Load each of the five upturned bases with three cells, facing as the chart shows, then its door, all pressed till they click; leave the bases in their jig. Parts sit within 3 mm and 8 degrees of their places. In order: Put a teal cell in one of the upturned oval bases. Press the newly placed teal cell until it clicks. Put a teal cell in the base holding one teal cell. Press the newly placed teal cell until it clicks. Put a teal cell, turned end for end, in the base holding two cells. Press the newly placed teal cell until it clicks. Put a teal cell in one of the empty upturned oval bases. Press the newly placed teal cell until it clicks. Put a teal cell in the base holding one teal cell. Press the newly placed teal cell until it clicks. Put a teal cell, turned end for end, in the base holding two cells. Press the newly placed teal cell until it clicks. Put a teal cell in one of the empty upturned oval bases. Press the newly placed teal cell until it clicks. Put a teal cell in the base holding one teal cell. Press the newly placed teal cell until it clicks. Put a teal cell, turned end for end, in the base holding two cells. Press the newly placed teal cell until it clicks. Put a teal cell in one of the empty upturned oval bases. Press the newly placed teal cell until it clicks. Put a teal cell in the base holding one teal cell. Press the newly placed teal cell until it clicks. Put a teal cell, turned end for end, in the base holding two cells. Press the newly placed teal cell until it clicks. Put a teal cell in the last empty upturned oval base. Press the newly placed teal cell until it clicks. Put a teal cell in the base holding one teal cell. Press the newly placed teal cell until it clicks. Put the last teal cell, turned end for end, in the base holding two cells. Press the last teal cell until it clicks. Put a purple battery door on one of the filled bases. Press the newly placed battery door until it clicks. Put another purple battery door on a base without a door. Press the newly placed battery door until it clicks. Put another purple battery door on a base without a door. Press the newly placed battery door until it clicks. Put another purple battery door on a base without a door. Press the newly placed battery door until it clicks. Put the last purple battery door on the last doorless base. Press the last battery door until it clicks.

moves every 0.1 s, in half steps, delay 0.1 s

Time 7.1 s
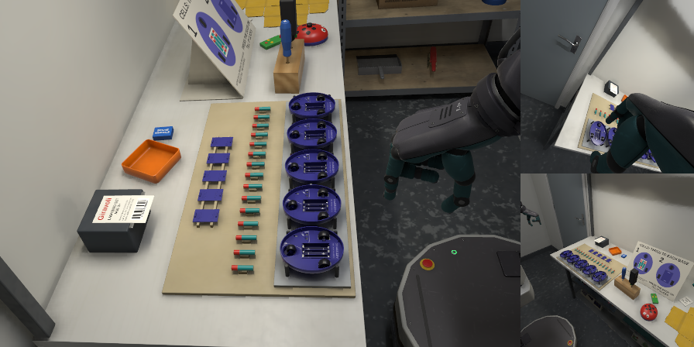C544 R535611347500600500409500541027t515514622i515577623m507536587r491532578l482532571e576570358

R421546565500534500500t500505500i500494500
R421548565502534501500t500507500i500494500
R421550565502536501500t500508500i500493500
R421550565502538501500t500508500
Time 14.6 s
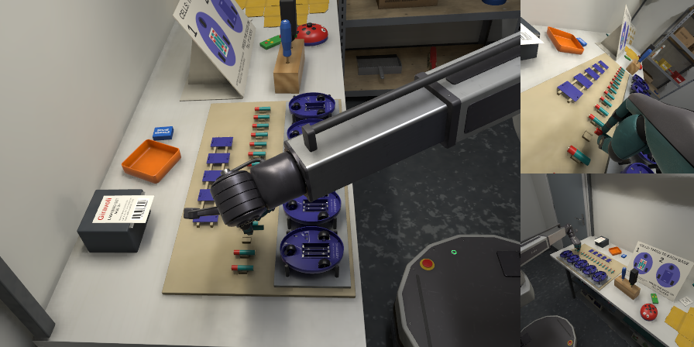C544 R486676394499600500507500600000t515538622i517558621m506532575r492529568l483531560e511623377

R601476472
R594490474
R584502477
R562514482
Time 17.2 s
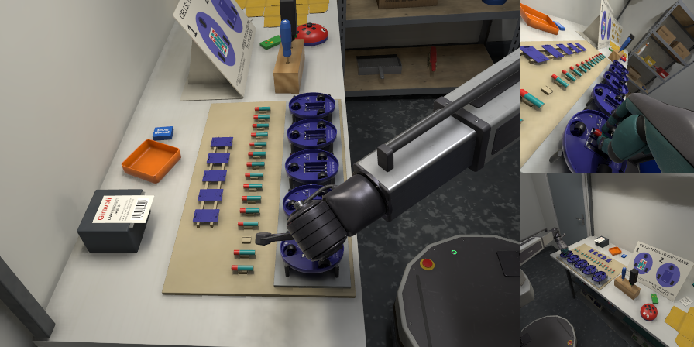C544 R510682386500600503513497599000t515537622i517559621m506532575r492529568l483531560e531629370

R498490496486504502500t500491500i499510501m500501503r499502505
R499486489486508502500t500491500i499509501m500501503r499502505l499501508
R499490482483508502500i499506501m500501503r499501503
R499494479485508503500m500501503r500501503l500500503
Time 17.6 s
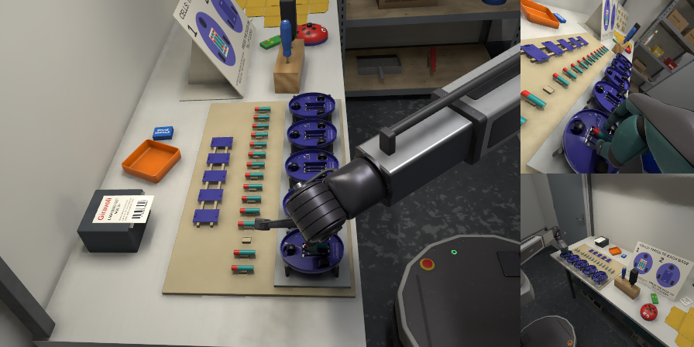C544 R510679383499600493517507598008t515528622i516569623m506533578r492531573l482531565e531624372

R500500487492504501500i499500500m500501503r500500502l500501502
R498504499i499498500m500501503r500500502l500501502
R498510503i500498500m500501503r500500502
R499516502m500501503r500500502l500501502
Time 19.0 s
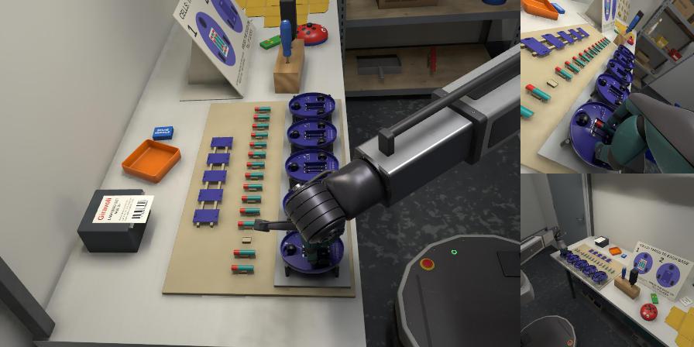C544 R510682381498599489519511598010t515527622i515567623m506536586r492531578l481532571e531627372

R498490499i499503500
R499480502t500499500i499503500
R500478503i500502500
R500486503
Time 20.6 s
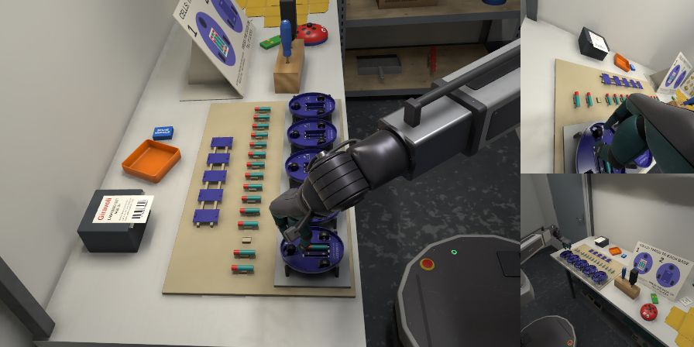C544 R498674381507600496422508562009t515528622i515567623m506536586r492531578l482532570e540620381

R458502502499410504500
R455504503498410506500
R455506503498410506500
R456508504498410506500
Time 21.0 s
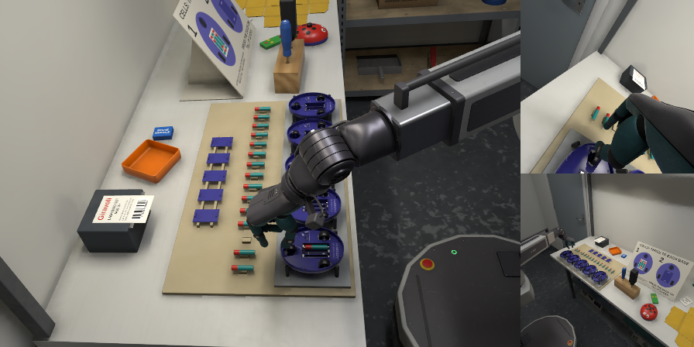C544 R489675381506600501400506499009t515528622i515567623m506536586r492531578l482532570e537621395

R456510504496412505500
R456512504495412503500
R456512504495410503500
R459514504496410502500
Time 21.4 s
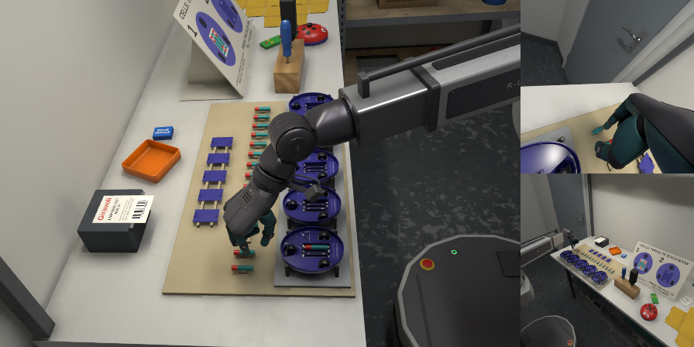C544 R480677381502600503423504436009t515528622i515567623m506536586r492531578l482532570e522624407

R462516503496410502500
R469518504494418501500
R475518503494428501500
R483516502496444499500
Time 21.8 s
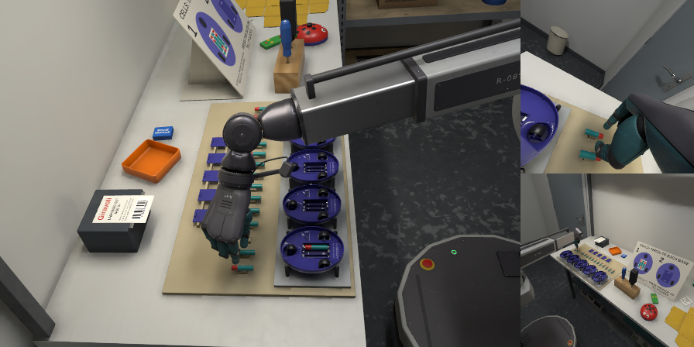C544 R473682381499600501479501402009t515528622i515567623m506536586r492531578l482532570e502628413

R490512503497460498500
R495506503497480498500
R498502503498494499500
hold
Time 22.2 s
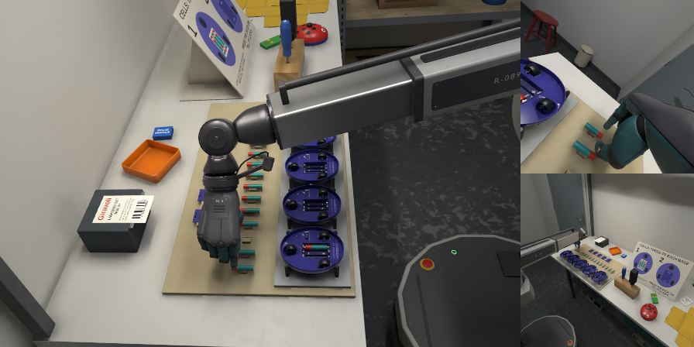C544 R472683381500600500493500400009t515528622i515567623m506536586r492531578l482532570e495630414

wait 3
R500500503
hold
hold
R502506494t500502500i500498500
R505512487t501504499i501495499
R505518491t500501500i500499500
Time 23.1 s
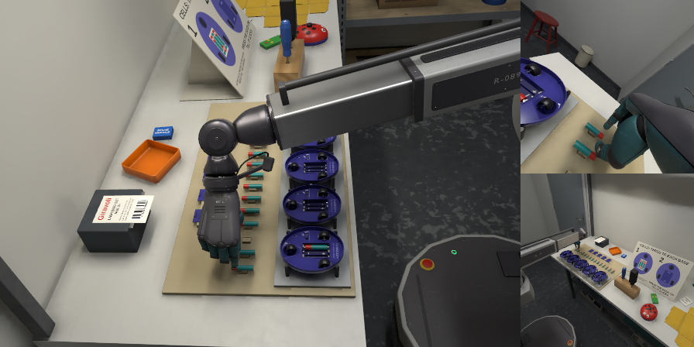C544 R473685380500600500493500400006t515530622i515565623m506536586r492531578l482532570e495631413

R502522497500502500500t500503499i500497500
R500522500t500505498i500495499m500499496r500499496l501500497
R500516500t500502500i500501500m500500501r499500500l500500501
R499508502t500498501i500501500r500500501
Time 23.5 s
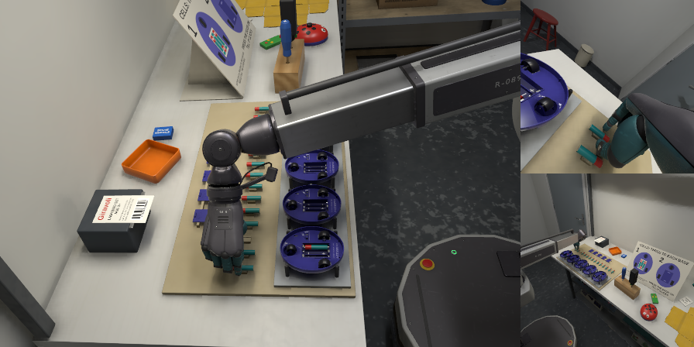C544 R473689379500600500492500400000t515533621i516561622m507536585r492531576l482532569e496635412

Rt500501500i500497500m500500501r500500501l500500501
R500500503t500500501i500504501m500501500l501501501
Rt500503500i500502500
Rt500504501i500499500
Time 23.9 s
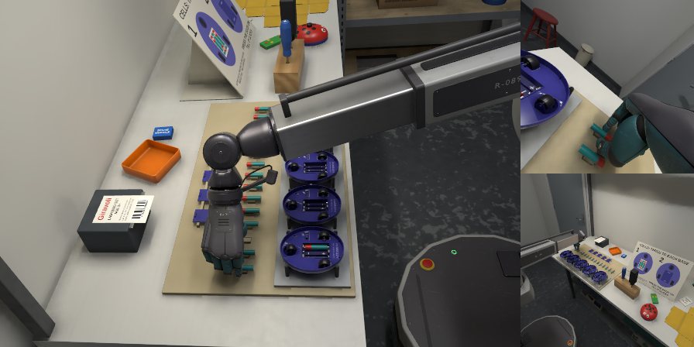C544 R473689379500600500492500400002t515533622i516563622m507536586r491531578l482532570e496635412

Rt500505500i500498500
Rt500504500i499500500
Rt499500500i500499500
Ri501496499
Ri501495499
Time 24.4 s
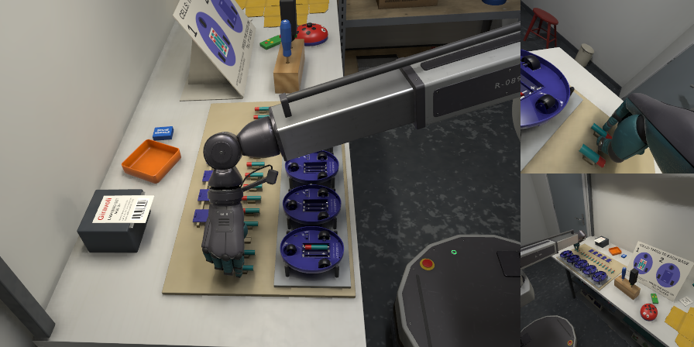C544 R473689379500600500492500400000t515536622i516562622m506537586r491531578l482532570e496635412

Ri500501500
Rt501506498i500499500m500499499r500500499l500500499
Rt501509497i500496499m500498496r500499496l501499497
Rt501508497i501495499l501499496
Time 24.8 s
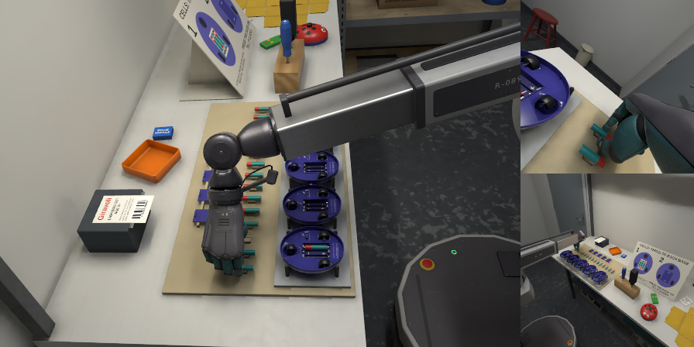C544 R473689379500600500492500400000t515538622i516560622m507536585r492531577l482532569e496635412

Ri501495499m500498496r500499496l502499496
Rm500498496r500499496l502499496
Rt500505498m500498496r500499496l501500496
R499498502m500499496r500499496l501500497
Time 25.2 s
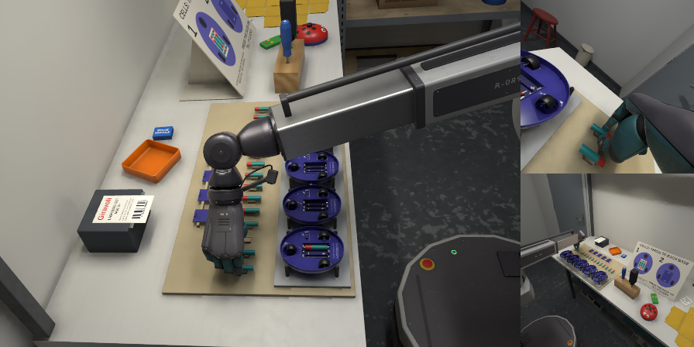C544 R473689379500600500492500400000t515538621i516560622m506534581r492530573l483531564e496635412

R499492502m500499496r500499496l500500498
R502482501t501507499i501494499m500499496r500499496l500500498
R510464503
R525450504
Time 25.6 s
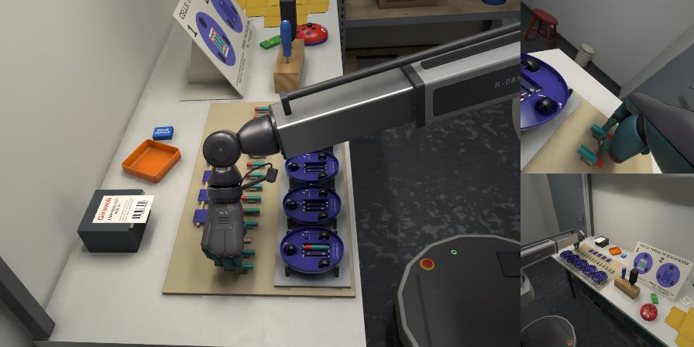C544 R474685379500600500492500400000t515538622i517559622m506533576r492528569l483531560e497631412

R552446505
R578450505t501507497i500495499m500500498r500501498
R593462504
R599476506
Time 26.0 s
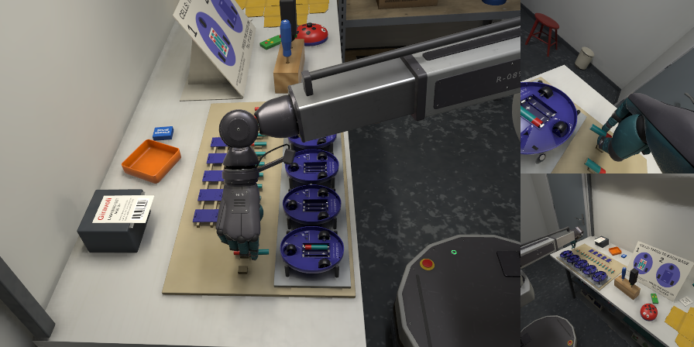C544 R490675380499600500492500400000t515538622i516559622m506533574r492529568l483531560e513622413

R592490506
R580500504
R559512506
R535520504
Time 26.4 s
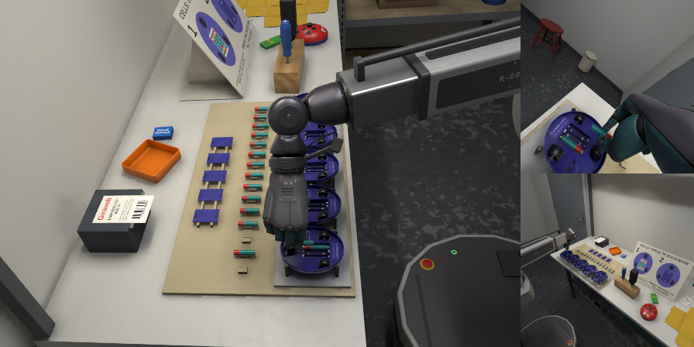C544 R506674380499600500492500400000t515538622i516559622m507533574r492529567l483531560e531622414

R513514503
R503504502
hold
hold
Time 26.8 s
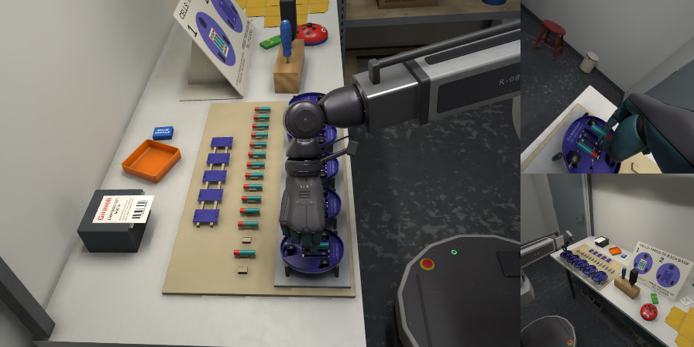C544 R510676381500600500492500400000t515538622i516559622m507533574r492529567l483531560e532623414

hold
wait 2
R498508503492504501500
R496518505482506501500
R496522505480508502500
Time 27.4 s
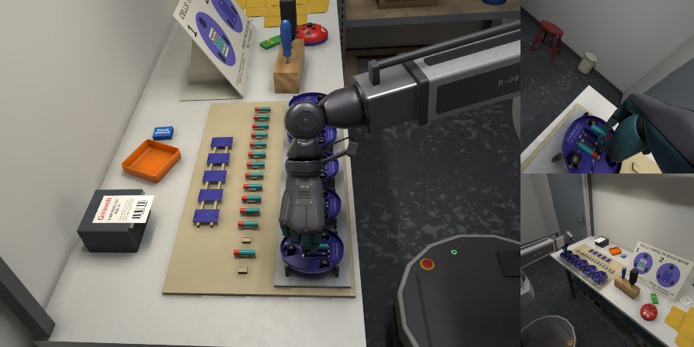C544 R509678381500600493490493401000t515538622i516559622m507533574r492529567l483531560e533626417

R496524505485506503500
R499520504492504501500
R499514502
R499508502
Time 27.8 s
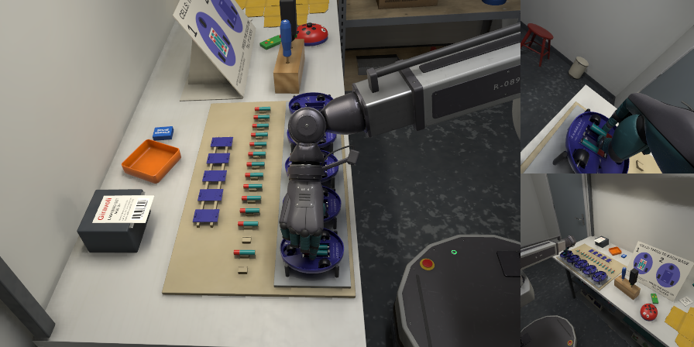C544 R509682381498599486486486402000t515538622i516559622m507533574r492529567l483531560e534632420

Rt501506498i501496499
R499500502503500500500t500502500i500499500
R500498500506500499500t500499500i500501500r500499500
R500496500511500499500r500499500
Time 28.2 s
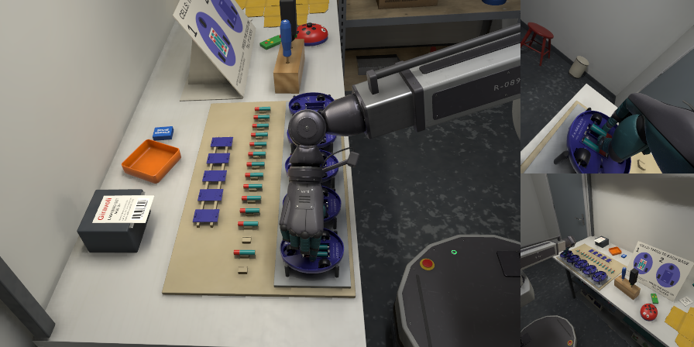C544 R509683381498599489486488402000t515537622i516560622m507533574r492529568l483531560e534631419

R498494499515500497500t500499499i500501500r500500499
R498494499515500497500t500499500r500501500
R499492502514498498500t500497500i499503501
R499488507514488498500t500493500i499506501m500501504r500501503l500500502
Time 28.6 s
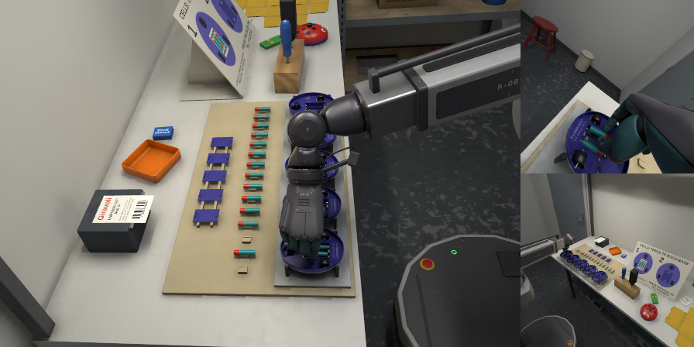C544 R509681381500600500487500401000t515535622i516561622m507533574r492529568l483531560e533628414

R500486516516480500500t500492500i499507501r499501506l500500505
R501490521516478500500m500500507r499501507l500500505
R502496520514480498500m500500506l500500505
R500500513508486499500m500501505r500501503l500500504
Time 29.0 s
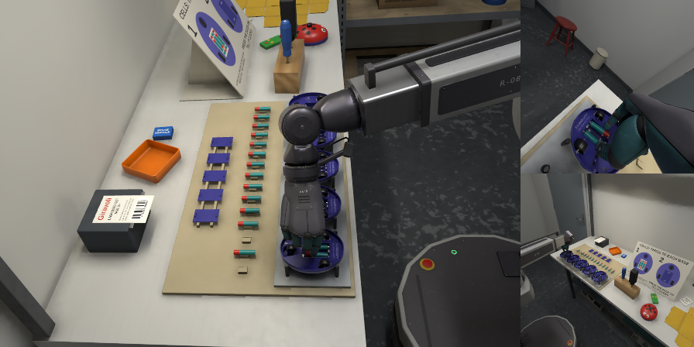C544 R510680385500599512503512401008t515528622i515568623m507533582r491530576l482531566e530624412

R499502504m500501503r500501502l500501502
R499510502m500501503r500501502l500501502
R499516502m500501502l500501502
R499518502m500501502l500501503
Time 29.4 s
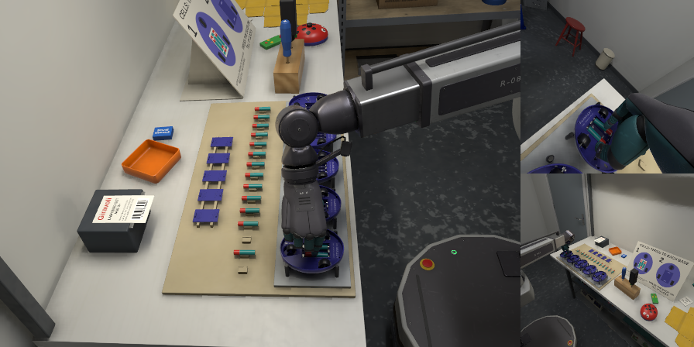C544 R510682385499599512504512401009t514528622i515568623m507535585r491532578l482532569e529625412

R499520502m500502502
R500516503
R499512504
R499502504
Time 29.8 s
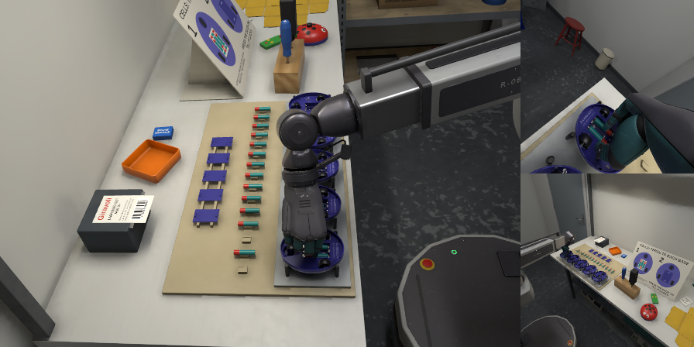C544 R510682385499599511504511401009t514528622i515567623m507536587r491532578l482532570e529626412

R499488504t501499500i500503500
R499480502t501498500i500504500
R499480502t500498500i500502500
R499488502
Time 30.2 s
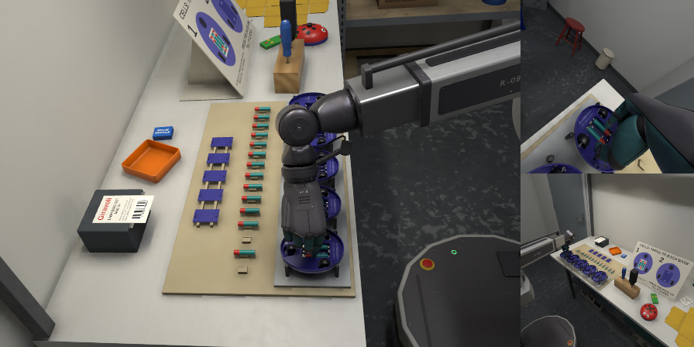C544 R510679385499599512504512401012t515526622i515570623m507536587r491532578l482532570e529623412

hold
hold
hold
R486484505497502500500t500503500i500497500
R469472507496504499500t500505499i500496500m500500499r500499499
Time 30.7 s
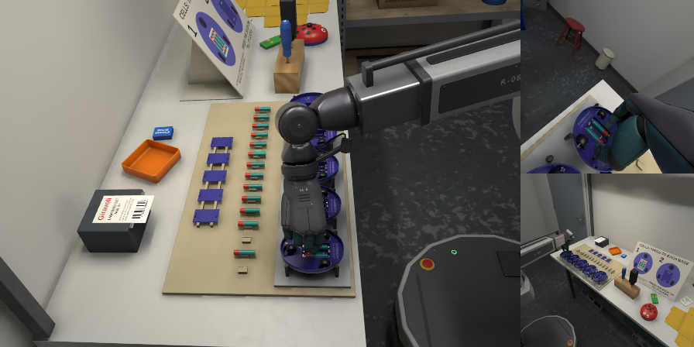C544 R509678385499599512504512401013t515526622i515570623m507536587r491532578l482532570e528622413

R440478512493506499500t500502500i500499500m499500500
R414490516493508499500i500499500
R400504518493508499500
R398514517492508501500
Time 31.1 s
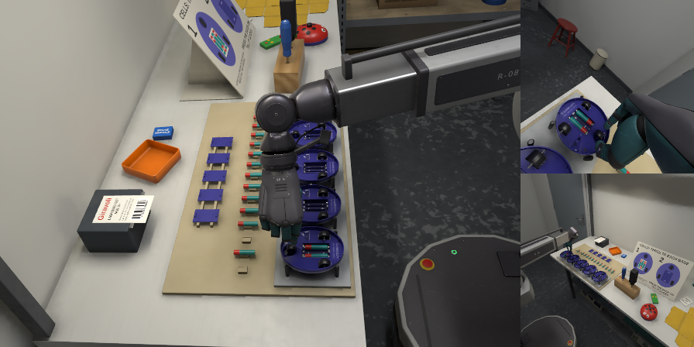C544 R495674387501600507499507400009t515528622i515567623m506536587r491531578l482532570e513621417

R406524516492508501500m501500500
R421530514493506502500
R443532511493506502500
R467530507
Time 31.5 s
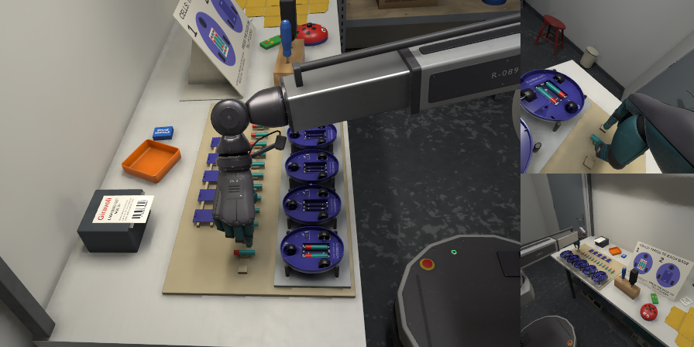C544 R475681390501600501494501400009t515528622i515567623m507536587r491531578l482532570e497627421

R486518505
hold
hold
R499500502
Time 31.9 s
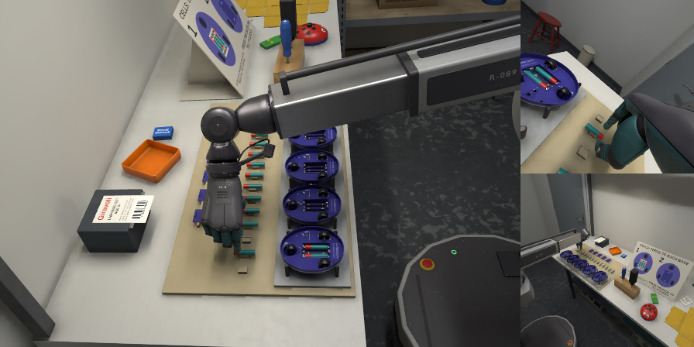C544 R473683390500600500493500400009t515528622i515567623m507536587r491531578l482532570e496630422

R499500502
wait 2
R506506495t500502500i500498500
R514512488498502499500t501505499i501494499m500500499r500500499l501500500
R513518490t500501500i500499500m499500500r500500499l500500501
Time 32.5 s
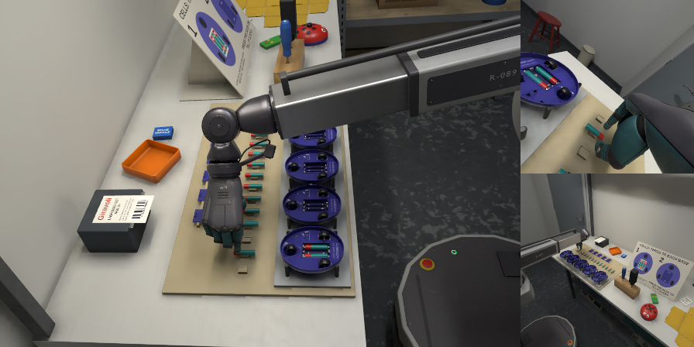C544 R474685389501600500492500400006t515530622i515564623m507536587r491531578l482532570e497631420

R506522495t500501500i500499500r500500499
R501520498t500502500r499500500
R500516503t500503499i500499500r500500499l500501500
R500510503t501508498i501494499m501499496r500499496l501500497
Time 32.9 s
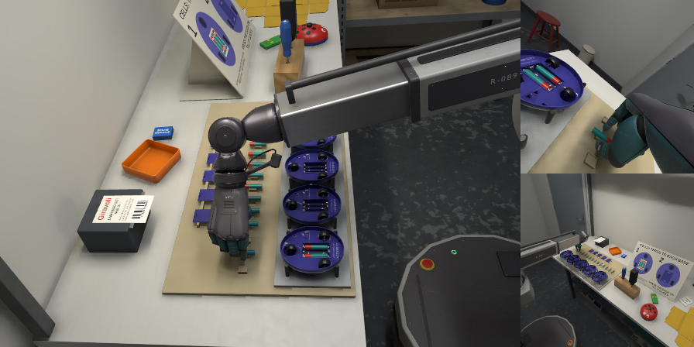C544 R475689388501600500492500400003t515532622i516564622m506536587r491531578l482532570e498635420

Rt500501500i500499500m501500500r500500499l501501500
Rt500504499i501495499m500499499r500500499l501500500
Rt500504499i501494499m500499496r500499496l501499498
Rt500505499m500498496l501499496
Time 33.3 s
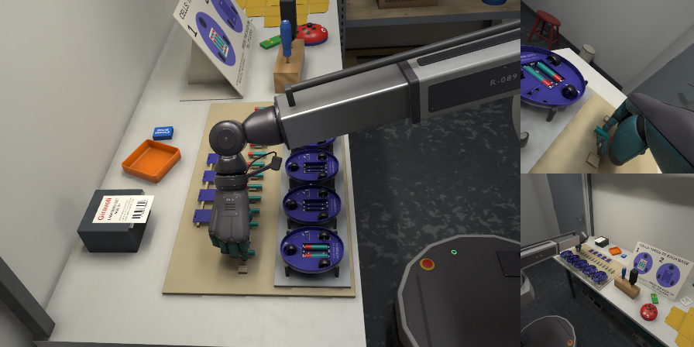C544 R475689388501600500492500400000t516536621i516560622m506536585r491531577l482532569e498635420

Ri501495499m500498496
Rt500505499i501494499m500499496r500499496l502500496
Rt500506499m500499496r500499496l501500496
Rm500499496r500499496l501500497
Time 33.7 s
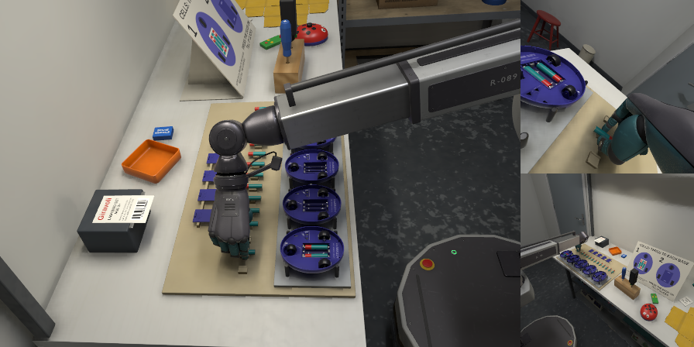C544 R475689388501600500492500400000t515537621i517558622m506534579r492530572l483531563e498635420

Rm500499496r500500496l501500498
R499496502
R499488502
R502480501500514500500t501506498r500500497
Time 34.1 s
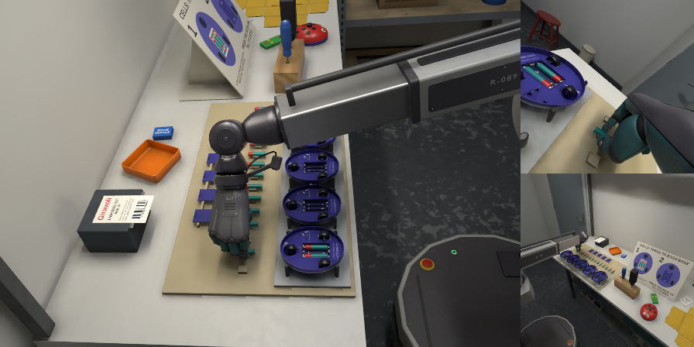C544 R475688388501600500492500400000t515537622i517558621m506533575r492529568l483531560e498634420

R507474501500536500500
R514470501502560501500
R524470501502578501500
R534472499499590502500
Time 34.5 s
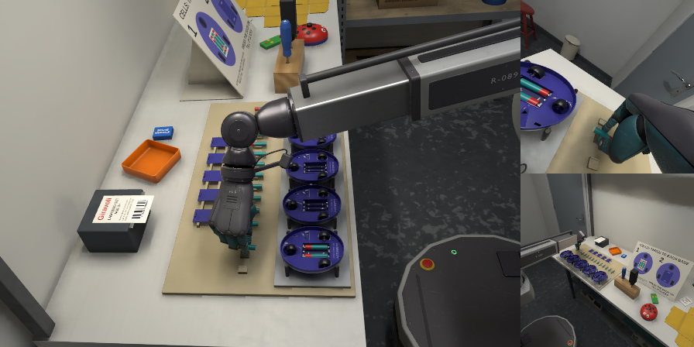C544 R478683388501600501459501409000t515537622i517558621m506533575r492529567l483531560e513628418

R540476498499592502500
R541480499502592501500
R542482498502594501500t501507497
R542484498502594501500
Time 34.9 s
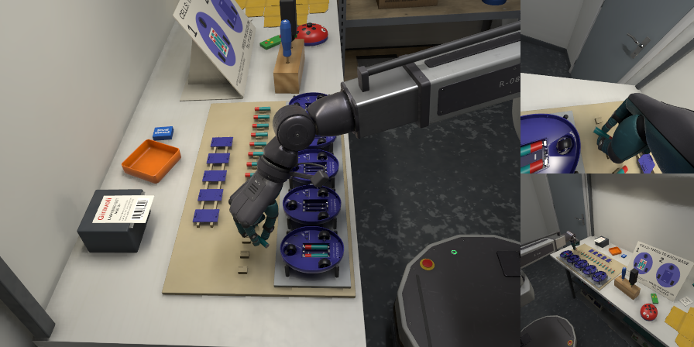C544 R487678387501600500410501456000t515537622i517558621m506533575r492529567l483531560e536624408

R542484498502594501500
R542486498502594501500
R542488498502596501500
R542492498503596500500
